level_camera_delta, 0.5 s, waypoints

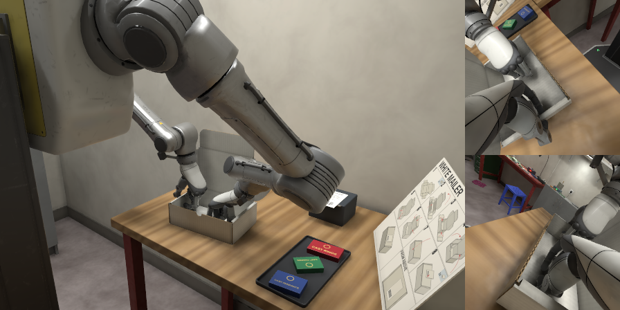R -30 617 1015, -3 100 1, -87 -3 50, 4, tips 17 35 118, 20 62 120, 7 48 68, -11 47 61. L -159 578 1113, -40 89 24, -76 -46 45, 0, tips 18 -38 121, 21 -62 120, 7 -47 71, -11 -45 63. Base. Camera 618, 0 34 94, 100 -1 0

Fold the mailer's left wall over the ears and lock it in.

R500513498500500501499t499502502i500501502m500500500r500500500 L498504500500500501501t503474488i503518491m500499497r500499498 B500500500
